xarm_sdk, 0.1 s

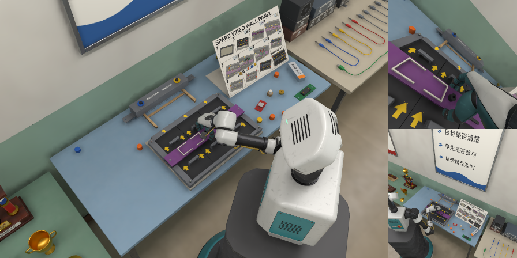R 362 -376 54, -3 -3 -100, 87 -50 -1, 53, tips 15 13 125, 23 81 125, 6 81 125, -10 43 56, -22 41 51. Base. Camera 120 474 1367, 19 -54 -82, -95 -32 -1
arm.set_servo_cartesian([361.8, -376.2, 53.8, -179.5, 2.4, 60.2])
arm.set_gripper_position(465)
arm.move_thumb(14.7, 13.4, 124.5)
arm.move_index(23.4, 81.0, 125.2)
arm.move_middle(5.9, 81.0, 125.3)
arm.move_ring(-10.1, 43.2, 55.8)
arm.move_little(-21.7, 41.3, 51.2)
base.move(0.0, 0.0, 0.0)

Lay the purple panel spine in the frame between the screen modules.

arm.set_servo_cartesian([361.7, -376.7, 50.5, -179.8, 1.9, 60.1])
arm.set_gripper_position(334)
arm.move_thumb(15.9, 36.5, 120.5)
arm.move_index(22.7, 70.1, 123.8)
arm.move_middle(5.6, 69.0, 122.5)
arm.move_ring(-10.2, 43.5, 55.5)
arm.move_little(-20.9, 40.4, 52.0)
base.move(0.0, 0.1, 0.0)
